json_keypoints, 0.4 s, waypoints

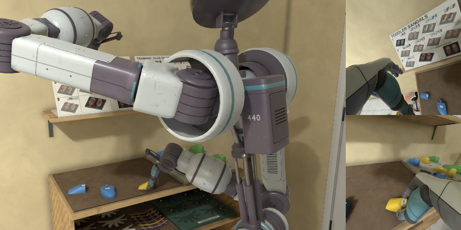R 525 -171 31, 39 22 -89, 51 -86 1, 18, tips 22 30 153, 23 83 155, 9 54 88. L 648 67 520, 0 0 -100, -100 0 0, 119, tips 22 14 152, 30 -130 154, 6 -130 154. Camera -486 877 688, 63 -75 -22, -77 -64 0
{"right": {"points": [478.1, -197.7, 138.1, 515.4, -154.4, 30.9, 534.8, -187.5, 31.2], "thumb": [22.3, 29.6, 153.1], "index": [23.4, 82.5, 154.6], "middle": [8.9, 54.2, 88.3]}, "left": {"points": [648.4, 66.9, 639.6, 578.7, 66.9, 519.6, 717.7, 66.9, 519.5], "thumb": [21.5, 13.6, 151.9], "index": [29.9, -129.6, 153.6], "middle": [5.8, -130.2, 154.5]}}

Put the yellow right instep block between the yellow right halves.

{"right": {"points": [473.8, -219.7, 197.8, 517.7, -185.9, 90.6, 528.4, -207.2, 90.9], "thumb": [22.7, 38.7, 151.1], "index": [24.0, 74.7, 152.7], "middle": [8.8, 54.3, 81.8]}, "left": {"points": [648.4, 66.9, 639.9, 578.9, 66.8, 519.9, 717.9, 66.9, 519.9]}}
